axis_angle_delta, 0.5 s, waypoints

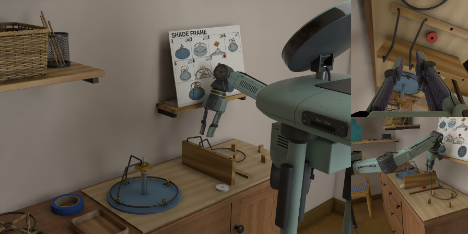R 772 -106 162, -3 35 -94, -91 -39 -12, 25. Camera -608 977 761, 79 -53 -29, -56 -83 1

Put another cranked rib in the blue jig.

position: -0.5 1.4 -3.1; rotation: 0.13 -0.79 -0.60 1.4
